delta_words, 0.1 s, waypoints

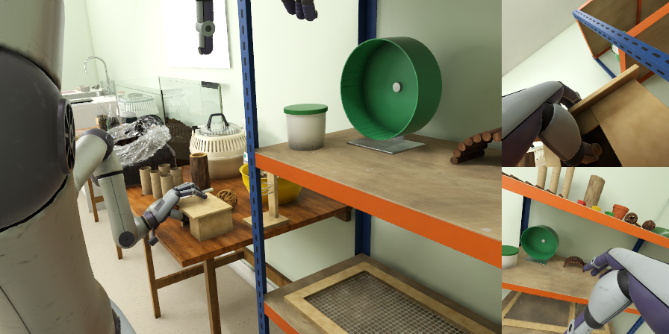R 2 -20 540, 19 90 40, 91 -31 26, 106, tips 16 -12 136, 28 115 137, 6 116 138, -18 116 134. L -195 498 1243, 85 28 44, -25 96 -12, 49, tips 16 -14 136, 25 -80 138, 6 -81 138, -15 -83 134. Camera 1314, -2 29 96, 100 6 0

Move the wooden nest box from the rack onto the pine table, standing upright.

R right 0 L left 4 down 6 tipaway 0 open 7t500502500i501496500m500496500r500498500
